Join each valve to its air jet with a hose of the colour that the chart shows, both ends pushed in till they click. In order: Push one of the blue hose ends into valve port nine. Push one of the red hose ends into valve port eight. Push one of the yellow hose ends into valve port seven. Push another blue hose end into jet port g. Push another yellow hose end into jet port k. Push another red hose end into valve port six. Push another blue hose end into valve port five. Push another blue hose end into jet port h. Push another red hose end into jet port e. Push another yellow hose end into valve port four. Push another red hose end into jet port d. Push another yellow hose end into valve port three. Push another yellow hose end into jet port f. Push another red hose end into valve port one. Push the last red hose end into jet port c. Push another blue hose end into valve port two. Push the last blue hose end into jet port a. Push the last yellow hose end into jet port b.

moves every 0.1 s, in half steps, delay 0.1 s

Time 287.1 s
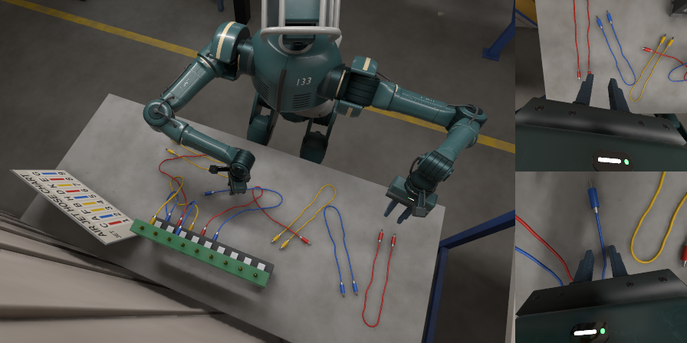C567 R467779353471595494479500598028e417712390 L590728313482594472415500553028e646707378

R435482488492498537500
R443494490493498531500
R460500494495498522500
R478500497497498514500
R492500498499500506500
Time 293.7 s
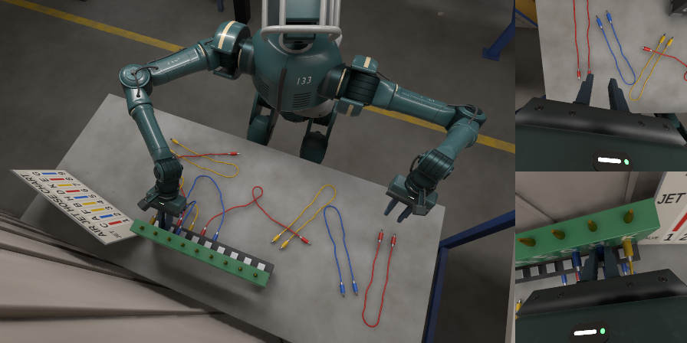C567 R420747309478581446407500537013e403692406 L590728314482594472415500553028e646708378

hold
hold
hold
hold
hold
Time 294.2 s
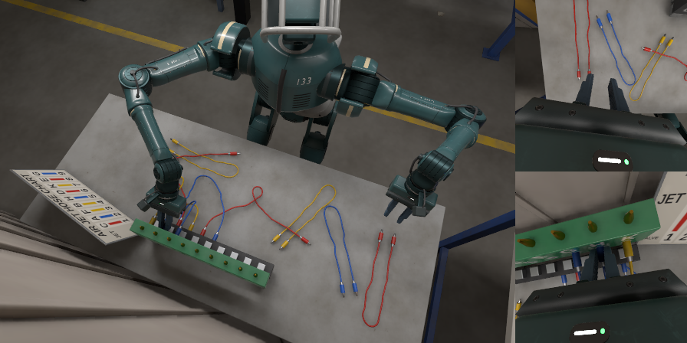C567 R420747309478581446407500537013e403692406 L590728313482594472415500553028e646708378

R500504498
R502504500
hold
hold
R502504500500500500515
hold
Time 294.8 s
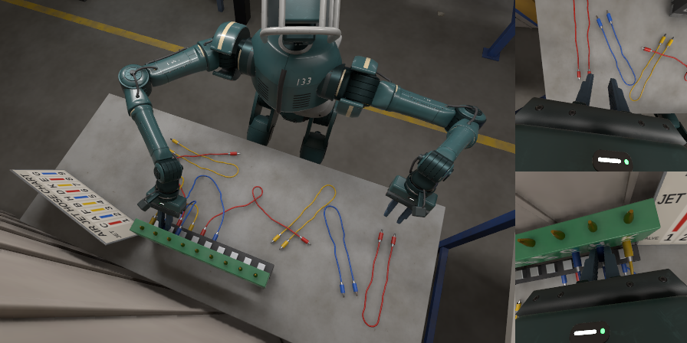C567 R420747309478581446407500537014e402692407 L590728313482594472415500553028e646708378

hold
hold
R500500502
R502492509
R508480520
R521466547502492498500
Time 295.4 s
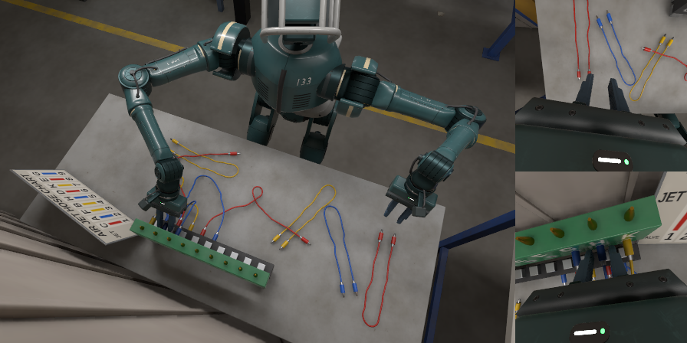C567 R421747310478581446407500537028e402692407 L590729313482594472415500553028e646708378

R535456577507480497500
R546472600513458497500
R555502610519436496500
R555524610521424498500e471510578
R555534610520418500500e477514571
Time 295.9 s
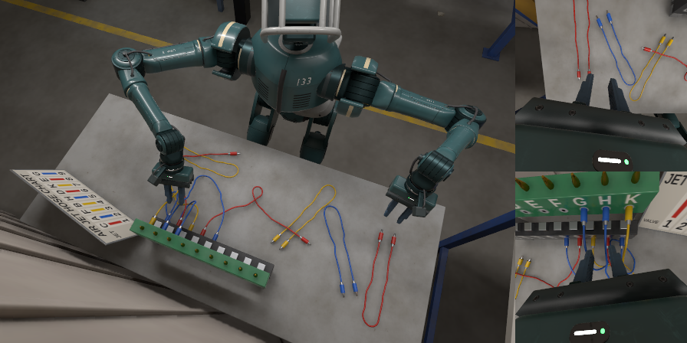C567 R431740330495586449400499509028e395690423 L590728313482594472415500553028e646708378

R555538610516414501500e482520564
R555540610508414500500
R553538607499414496500
R555536608494414491500
R555534608490416481500
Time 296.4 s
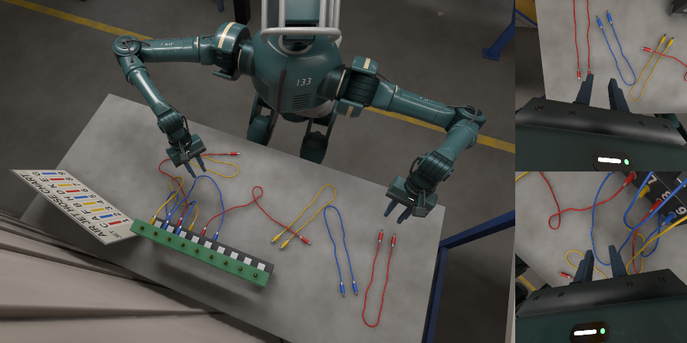C567 R445750359527590466422500438028e390696442 L590729313482594472415500553028e646708378

R553534605487418475500
R552540603488422471500
R552550601492424468500
R545564579497442475500
R531574545499466485500e497512477
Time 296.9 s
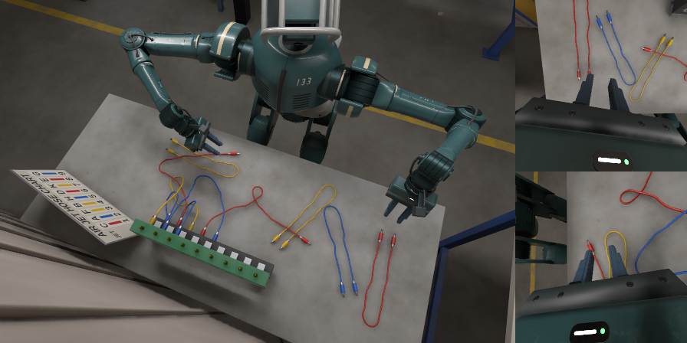C567 R459761387562578490484500401028e390705458 L590728313482594472415500553028e646708378

R518566520499484494500e498508473
R509546506e500512480
R504524503e499508494
hold
hold
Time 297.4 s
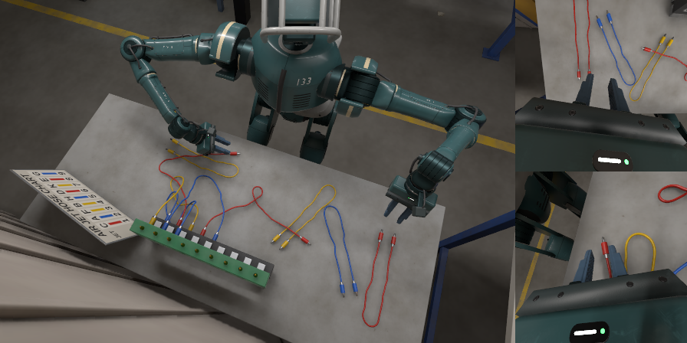C567 R464775393568573500500500400028e390708453 L590729313482594472415500553028e646708378

R500500498
hold
hold
hold
R507506497
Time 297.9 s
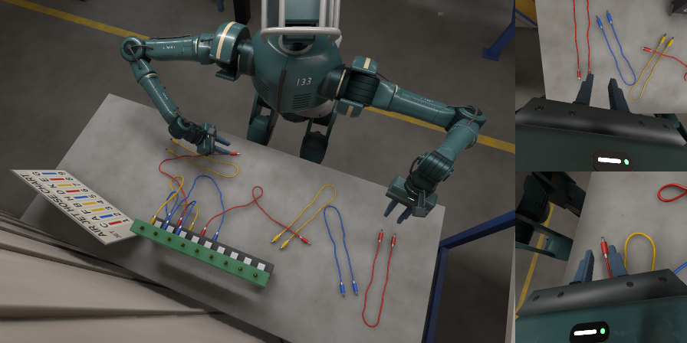C567 R464775393568573500500500400028e390708453 L590729313482594472415500553028e646708378

R513514495
R518524494500498500500
R520530494
R515528495
R509522498
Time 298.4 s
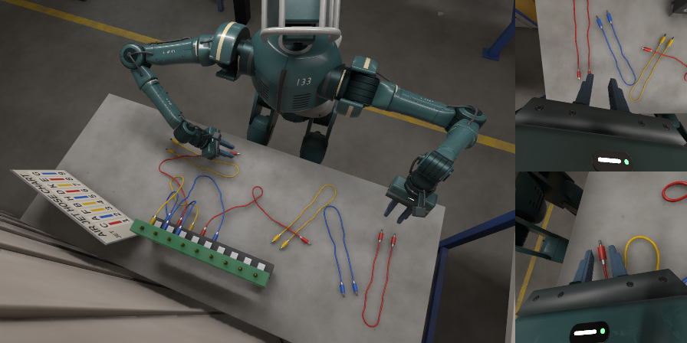C567 R468780392568573501501500400028e390710448 L590729313482594472415500553028e646708378

hold
hold
R500500500
hold
R500500500500500500472
hold
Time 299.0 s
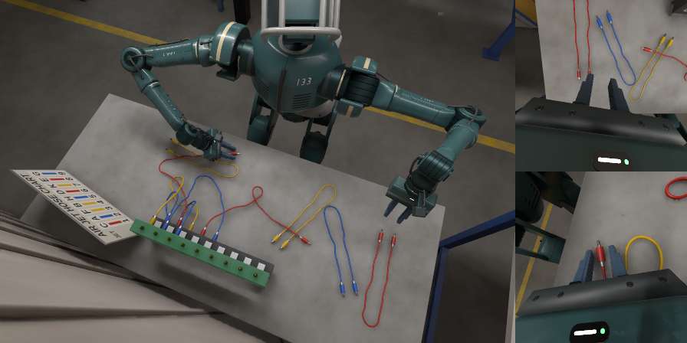C567 R469783391568573501501500400028e390711446 L590729313482594472415500553028e646708378

hold
hold
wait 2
R500498500
R501484494
R499464485
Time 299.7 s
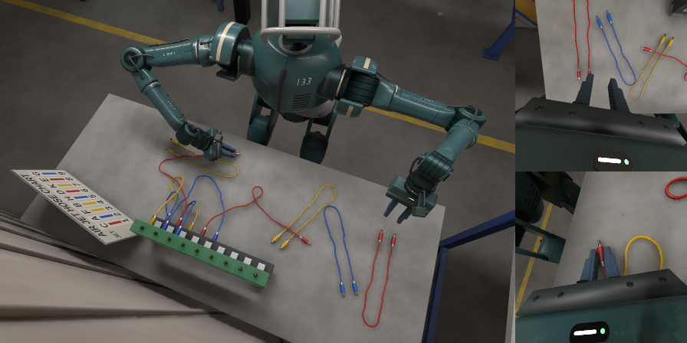C567 R469782391568573501501500400012e390711446 L590729313482594472415500553028e646708378

R499432467502506502500
R497408446501514506500
R495414419503536517500e500458469 Le500502500
R492434400505560526500e504450450
R489456396508574528500
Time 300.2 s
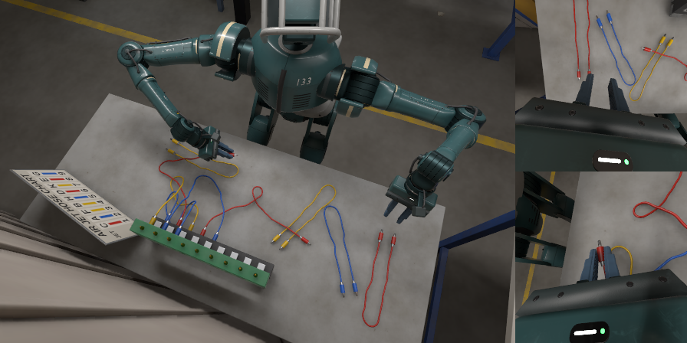C567 R468765380563577493488501401012e390705443 L590728313482594472415500553028e646708378

R487470397511580527500
R487476397512582521500
R487474395509586514500
R488472393503588507500e538458418
R488472393494588501500e540462427
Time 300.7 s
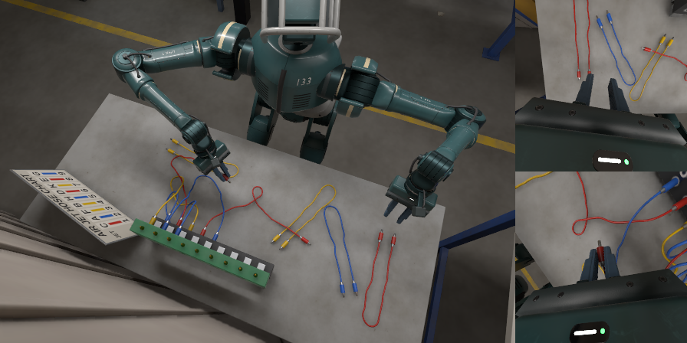C567 R465755352530590467425501434012e395692422 L590729313482594472415500553028e646708378

R488472393484588497500
R488472393475586495500
R484472392468582497500
R478476389467580503500
R475488397476560505500e562506429
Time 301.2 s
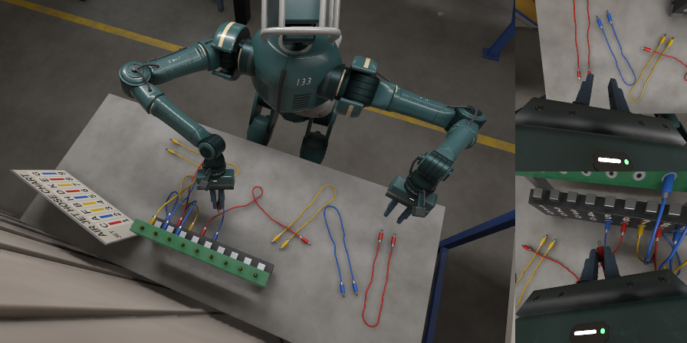C567 R462747324496582442400500506012e407687402 L590728313482594472415500553028e646708378

R472500408485536503500e550510447
R475510433491518502500
R482512459
R490510481
hold
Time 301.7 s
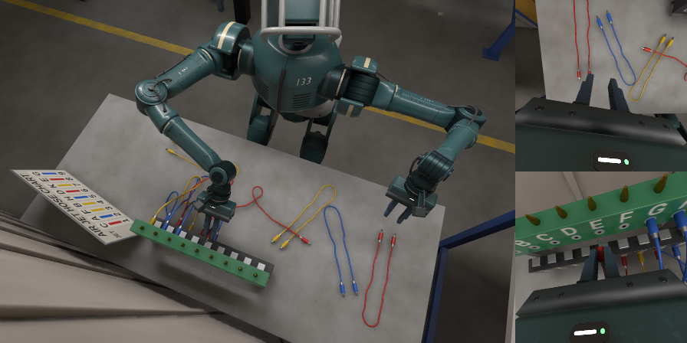C567 R456746302475573436407500537013e418689390 L590728313482594472415500553028e646708378

hold
hold
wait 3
R496498497
R493496494
R493496492
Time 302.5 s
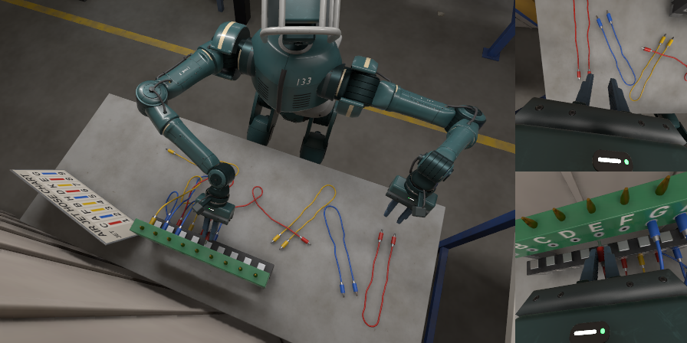C567 R455747302475573437407500537013e418690389 L590729313482594472415500553028e646708378

R494498491
R496498489
R496500489
R496500489
R496500489
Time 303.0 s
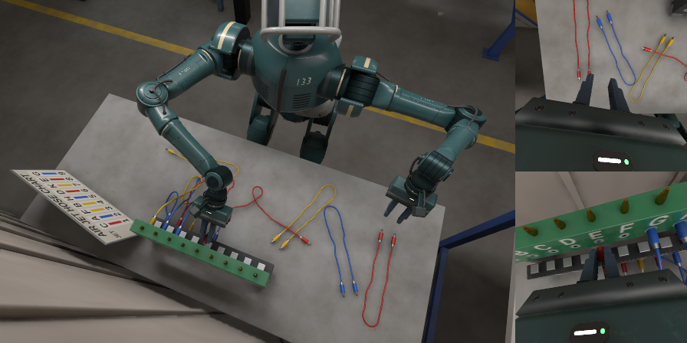C567 R454746299475573437407500537013e419690389 L590729313482594472415500553028e646708378

R495500487498500500500
R493500484
R493500484498500502500
R492500482
R490500478496500501500
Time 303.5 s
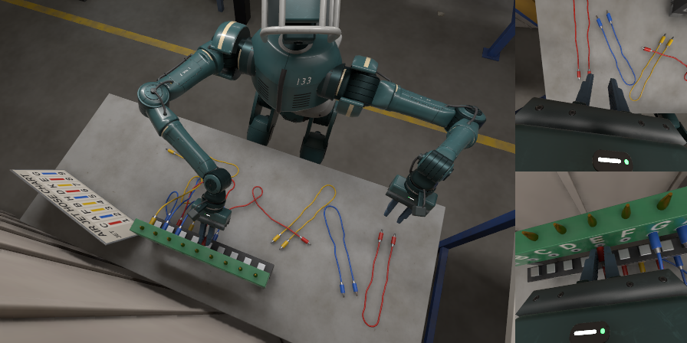C567 R453746297475573437407500537013e420690388 L590728314482594472415500553028e646708378

R489500475
R490498478496500501500
R489498473
R486498468493500503500
R499504496500500500500
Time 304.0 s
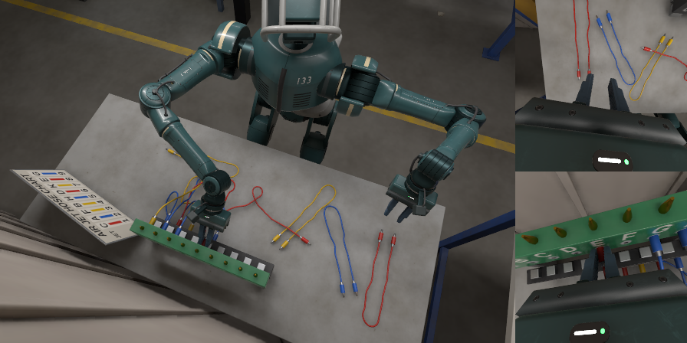C567 R453746296475574437407499537013e420691388 L590728314482594472415500553028e646708378

hold
hold
hold
hold
hold
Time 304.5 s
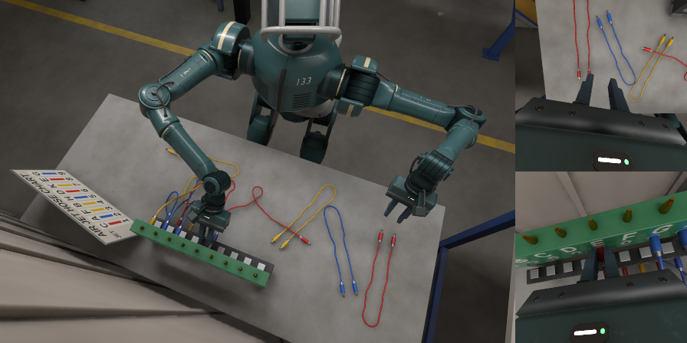C567 R453746296475574438407499537012e420691388 L590728313482594472415500553028e646708378

hold
R500504498
R502504500
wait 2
R502504500502500500516
hold
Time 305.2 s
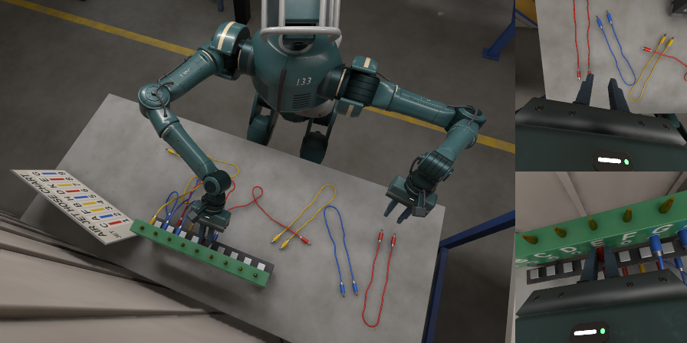C567 R453746296475573437407499537012e420691388 L590728313482594472415500553028e646708378

hold
hold
R500498502
R504488511
R507476526
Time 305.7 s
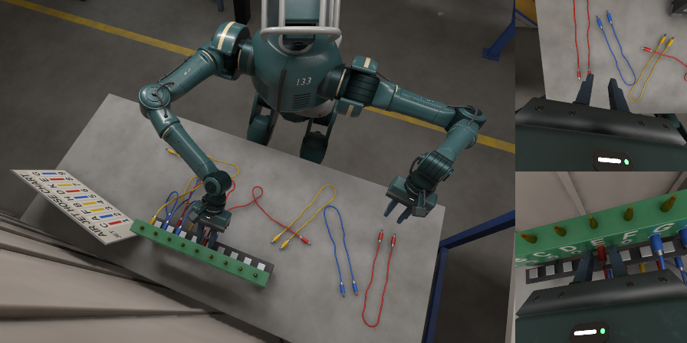C567 R453747296474574438407499537028e420691388 L590729313482594472415500553028e646708378

R505466556500510498500
R494464587500524498500
R474480603502540500500e477470530
R457502609502552500500e480478526
R446518611502560498500
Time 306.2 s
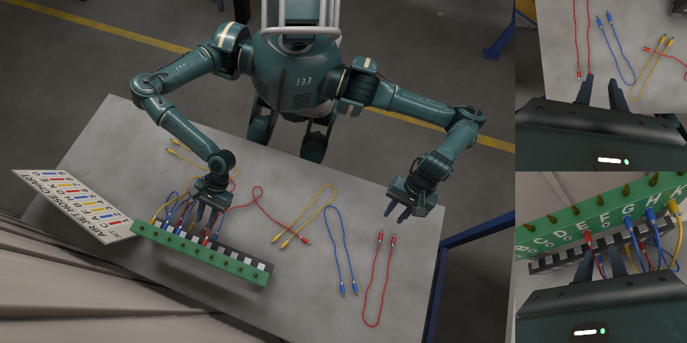C567 R452740314465574443414500551028e415685394 L590729313482594472415500553028e646708378

R440524610502564498500
R440526610504564499500
R440528610504564499500
R440532610502564498500e475502530
R440534610502566498500e477494532
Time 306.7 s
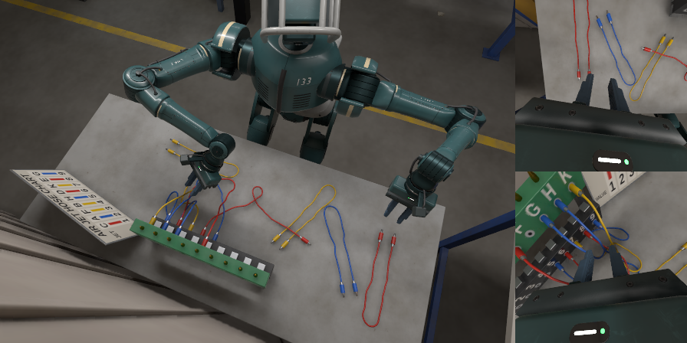C567 R437746343442576471454500589028e408686401 L590729313482594472415500553028e646708378

R442532610502566498500e471502539
R444534609502564498500e471504543
R444538609500564498500e469504551
R447540605500562498500e465514558
R448546603500560498500e464526564
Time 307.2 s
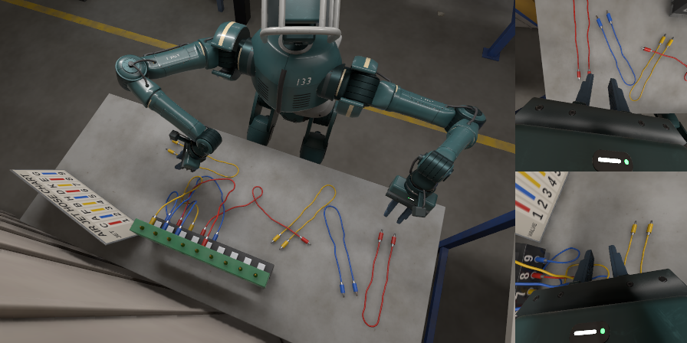C567 R421755371437578507511500599028e401686412 L590729313482594472415500553028e646708378

R452552594500554498500
R465564568500538498500
R477570540500522500500e484544525
R486556519
R492536507500502500500
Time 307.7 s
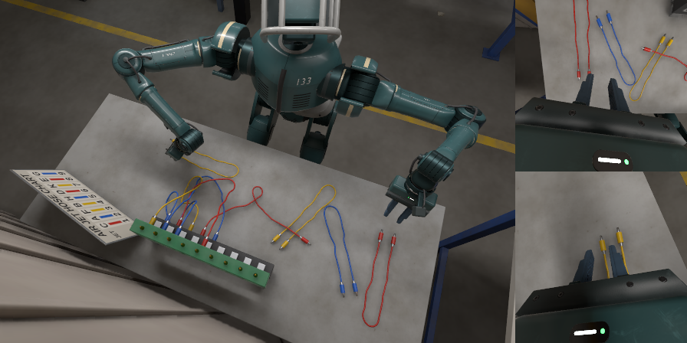C567 R411770392447579531550500587028e393696425 L590728313482594472415500553028e646708378

R498516502
R500506500
hold
hold
hold
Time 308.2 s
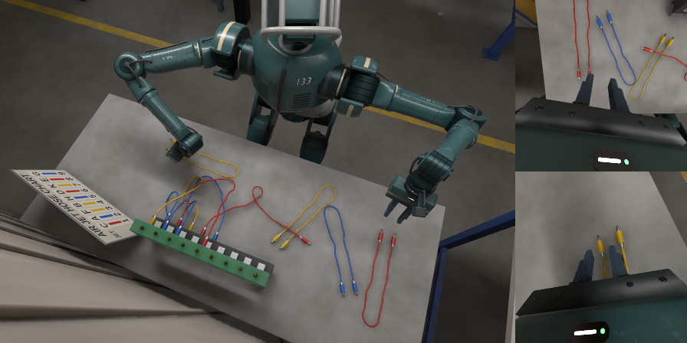C567 R410775393447579531551500586028e393698425 L590729313482594472415500553028e646708378

R493506503500498500500
R489514506
R482526508500496500500
R480534508500496500500
R484530507
R491520504
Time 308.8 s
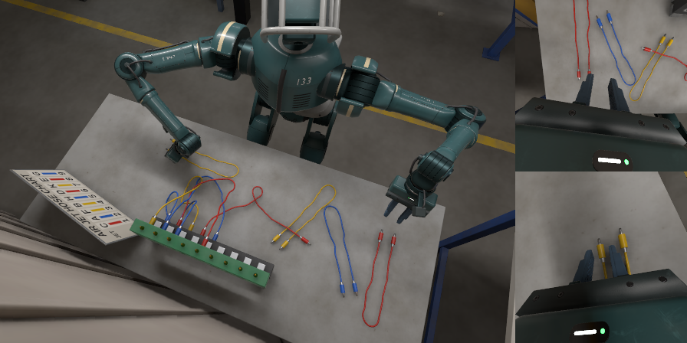C567 R406780395446579530549500587028e392700427 L590729313482594472415500553028e646708378

R498510502
R500504500
hold
hold
R500500500500500500471
hold
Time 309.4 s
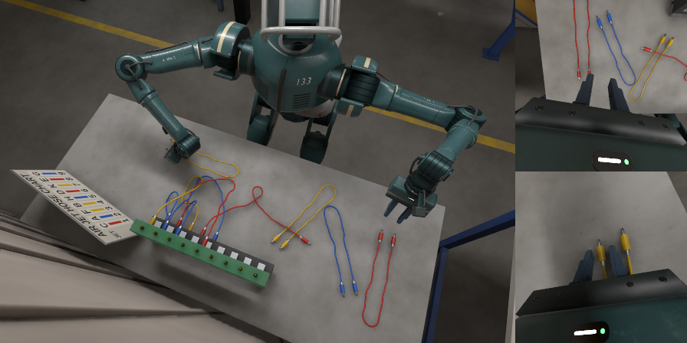C567 R405783395446579530548500588028e392702428 L590729313482594472415500553028e646708378

hold
hold
hold
hold
R502492498
R506476493
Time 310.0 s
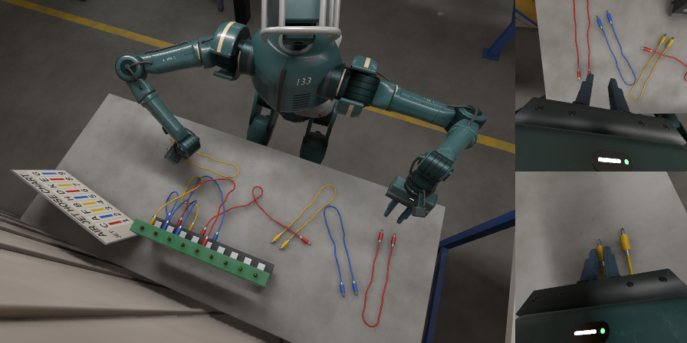C567 R405783395446579530548500588013e392702428 L590729313482594472415500553028e646708378

R514450481500496500500
R526422465500492500500
R542414447500482500500
R556426428500468500500
R565444414500456500500
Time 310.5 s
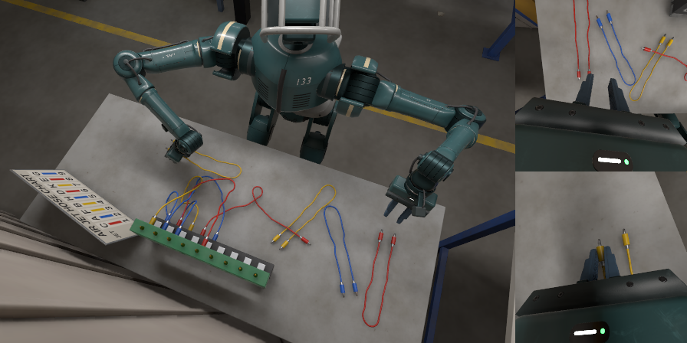C567 R411768388444579526542500591013e394696424 L590728313482594472415500553028e646708378

R569454406500450500500
R571460405500448500500
R571464405500446500500e546468436
R574466403498444500500
R576468402498444498500
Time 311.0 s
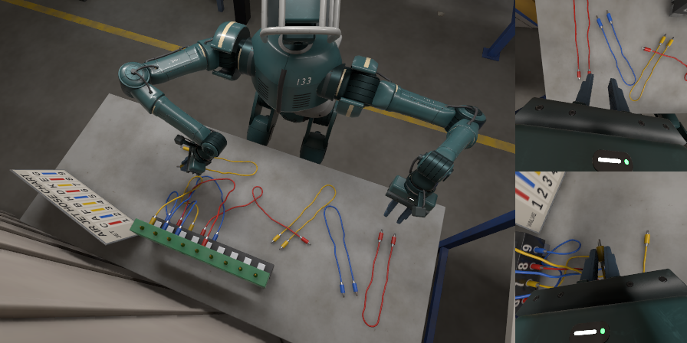C567 R429755363438579499497499600013e405688405 L590729313482594472415500553028e646708378

R578470400500444498500
R578472402500444500500
R580476402498442500500
R580478400498442498500e542486468
R583482399498442498500e543490468
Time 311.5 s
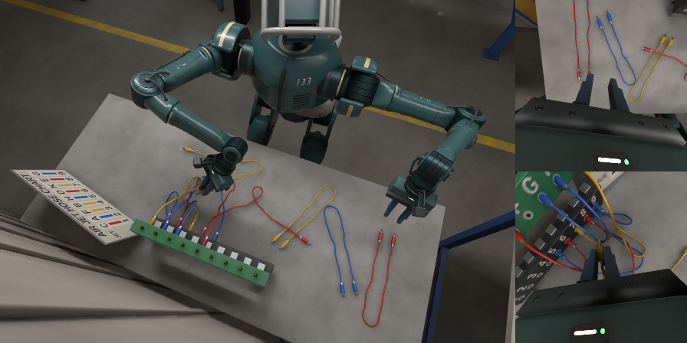C567 R450747337447579468448499585013e417684392 L590729313482594472415500553028e646708378

R585488399498442498500
R582504403498442500500
R579524408498444500500
R560556429498456498500
R529590461498476498500
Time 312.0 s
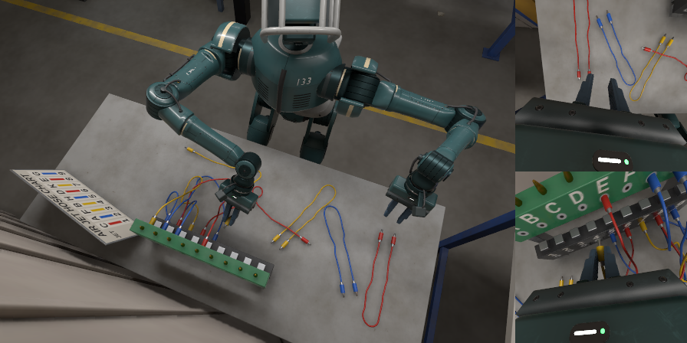C567 R473747311470579446412499547013e429686383 L590729313482594472415500553028e646708378

R496606489e504552489
R474596505500498500500
R467570509
R467540511
R478518508
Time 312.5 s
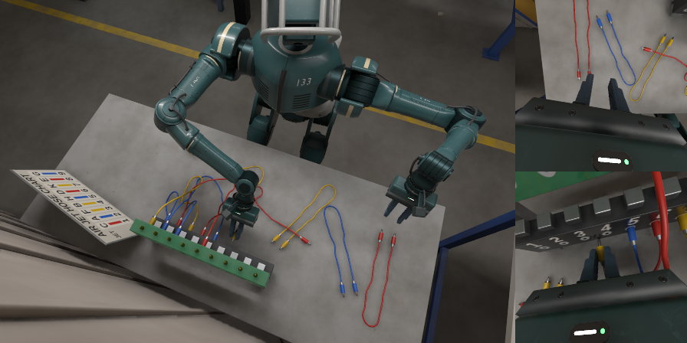C567 R473769307477579443407500537013e430698381 L590729313482594472415500553028e646708378

R489506504
hold
hold
hold
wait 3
R499500496
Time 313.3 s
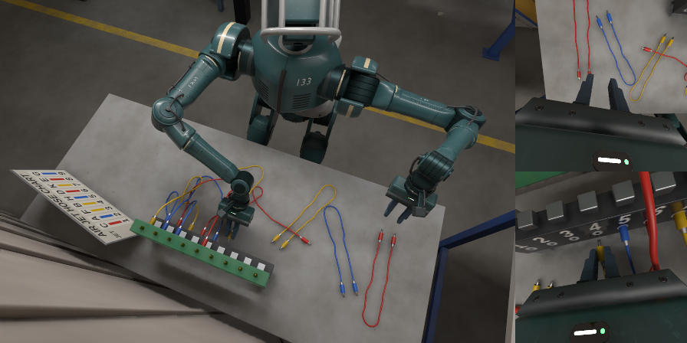C567 R469771308477579443407500537013e427699382 L590729313482594472415500553028e646708378

R498502491
R496502489
R496502489
R496500489
R496500489498500500500
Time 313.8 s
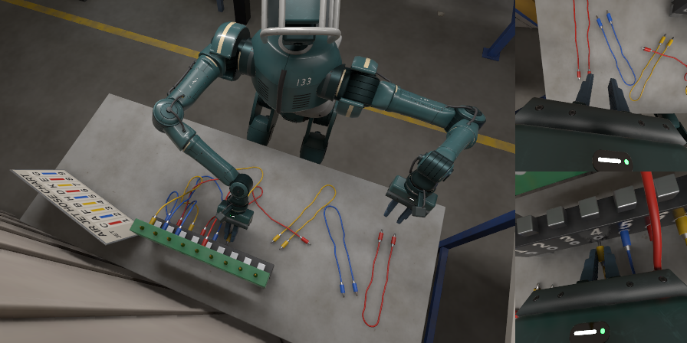C567 R469772305477579443407500537013e428700381 L590729313482594472415500553028e646708378

R494500489
R494500489
R494498489
R495498487498500502500
R494498482496500501500
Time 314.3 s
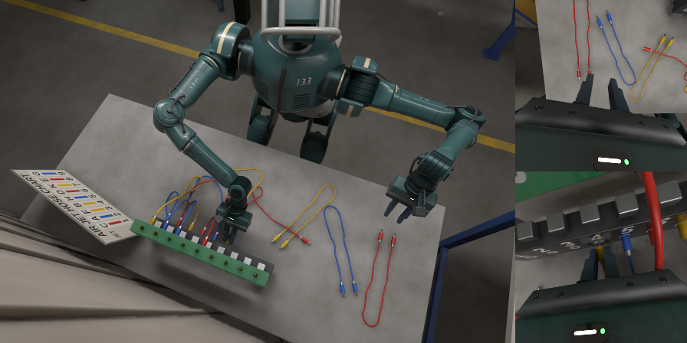C567 R468772303477579443407500537013e428700381 L590728313482594472415500553028e646708378

R494498482496500501500
R492496480
R490496478
R489496473493500503500
R489498475
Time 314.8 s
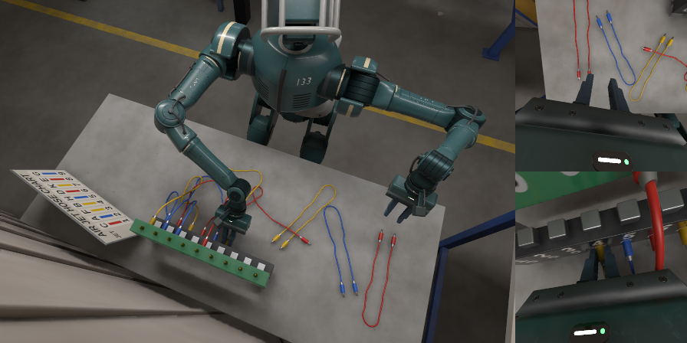C567 R467772301477579443407500537013e429701381 L590728313482594472415500553028e646708378

R488496471
R487496467
R499504496500500500500
R500504500
hold
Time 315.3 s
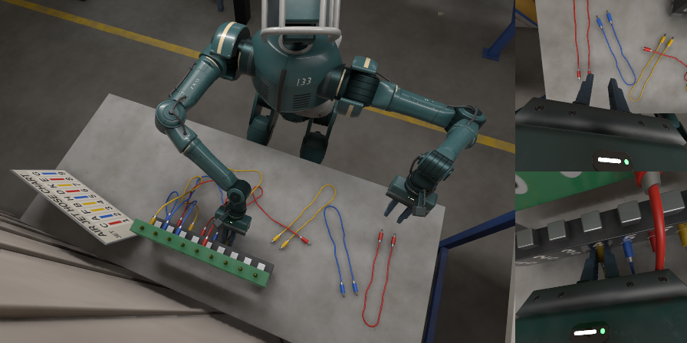C567 R467772301476579443407499537012e429701380 L590729313482594472415500553028e646708378

hold
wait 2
R502504500
R503504505
hold
hold
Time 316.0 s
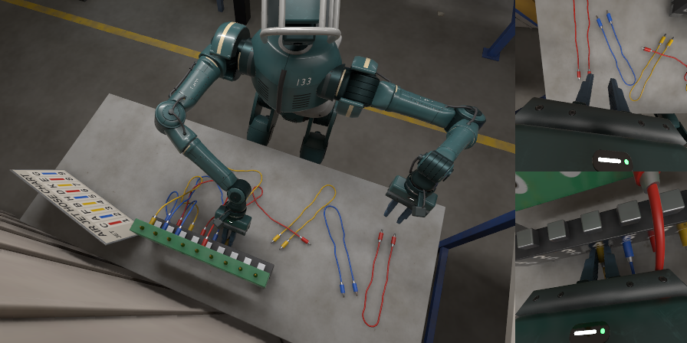C567 R467772301476578443407499537012e429701381 L590729313482594472415500553028e646708378

hold
R500500500500500500500
hold
hold
hold
R500500500500500500516
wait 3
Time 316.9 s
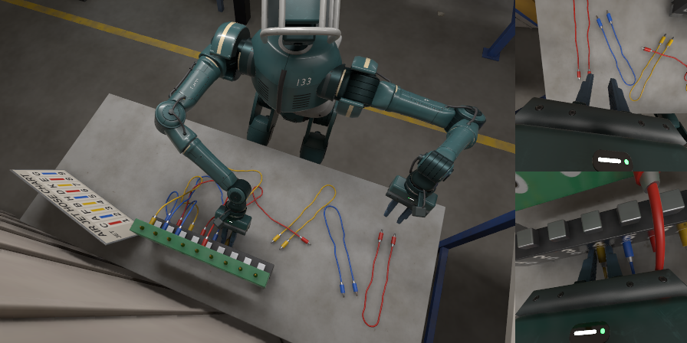C567 R467772301476578442407499537022e429701381 L590728313482594472415500553028e646708378

R503496507 L494502501500496500500
R508486518502500498500 L480510500498488502500
R513466533 L458520497495472503500
R520436549 L427536497491452504500
R518412559 L405546496487436505500
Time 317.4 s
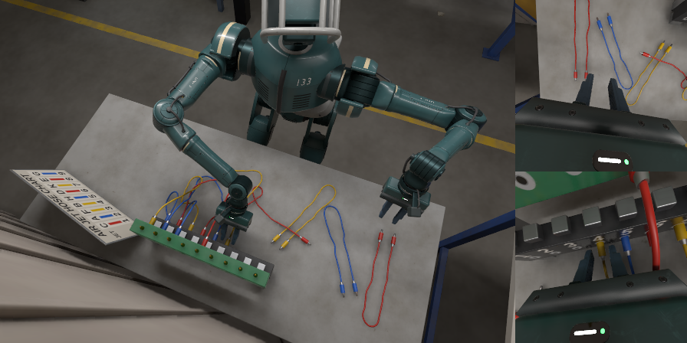C567 R469769305477579443407500537028e427699382 L586731313485594469410500544028e646706377

R501410566502500500500e466438534 L398548497487432503500
R483418570504498499500e458440546 L398550497487432503500e421428391
R458436575507496497500e440454563 L398550499485432501500e389446376
R434452580509496496500e423472582 L398554501485430501500
R419464585511496496500e418482597 L396554499486428499500
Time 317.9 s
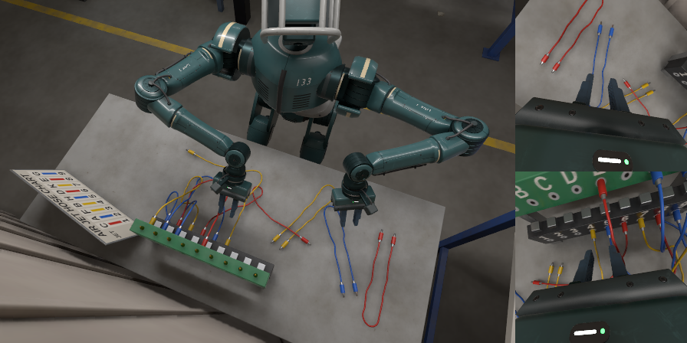C567 R467747323478580444407500536028e417685392 L560744312509589455401501484028e628689353

R412470586511494496500e422490610 L398558501486428497500
R410474585511494496500e428500620 L402564502487430495500e312506434
R408478587511494496500e436510628 L408570501489432496500e325532459
R409480585511494496500e448520632 L434576501493450496500e376548478
R409480585511494498500e459528635 L467580499496472497500e428552491
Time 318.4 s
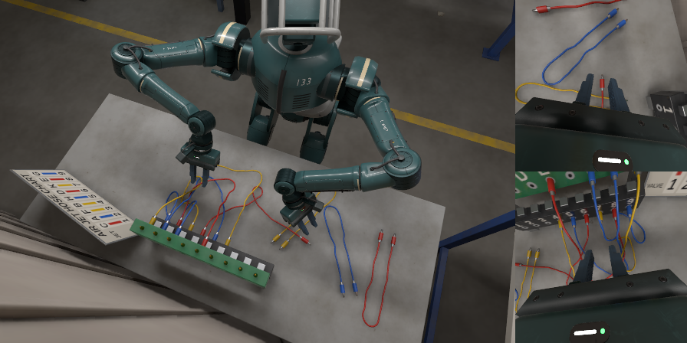C567 R444739346484586451405500531028e397683423 L534760312542582462432500427028e580688330

R409482585511496498500e474536632 L493564494498488500500
R407484585511496496500 L501542494
R405484584513494497500 L500520498
R405482584513494497500
R405482584511494496500
